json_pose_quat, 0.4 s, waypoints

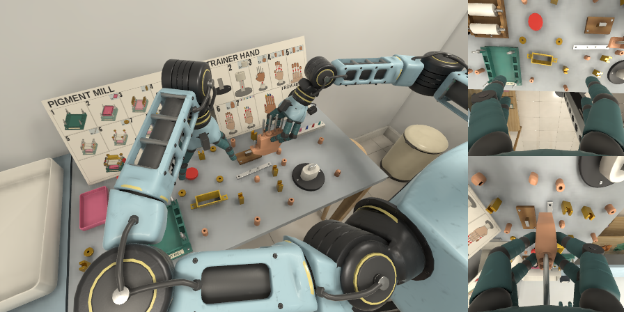R 469 90 143, 2 50 -86, -100 2 -1, 19, tips 19 -18 130, 19 18 131, -19 17 131, -19 -19 130. L 400 340 236, 0 0 -100, 0 -100 0, 112, tips 19 66 131, 19 -66 131, -19 -66 131, -19 66 131. Base. Camera 60 401 676, 57 -23 -79, -41 -91 -3
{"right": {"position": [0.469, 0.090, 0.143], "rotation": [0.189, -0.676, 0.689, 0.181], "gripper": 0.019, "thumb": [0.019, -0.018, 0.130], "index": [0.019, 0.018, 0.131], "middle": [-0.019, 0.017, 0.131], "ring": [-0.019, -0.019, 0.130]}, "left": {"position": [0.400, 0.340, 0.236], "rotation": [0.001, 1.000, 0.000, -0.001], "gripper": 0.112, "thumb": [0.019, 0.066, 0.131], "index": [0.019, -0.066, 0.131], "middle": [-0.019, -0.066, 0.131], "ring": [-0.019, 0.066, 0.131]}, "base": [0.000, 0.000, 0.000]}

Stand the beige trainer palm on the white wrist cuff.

{"right": {"position": [0.383, 0.019, 0.159], "rotation": [0.182, -0.682, 0.684, 0.184], "gripper": 0.005, "thumb": [0.019, 0.002, 0.122], "index": [0.019, -0.012, 0.115], "middle": [-0.019, -0.013, 0.115], "ring": [-0.019, 0.010, 0.116]}, "left": {"rotation": [0.000, 1.000, 0.000, -0.001]}}
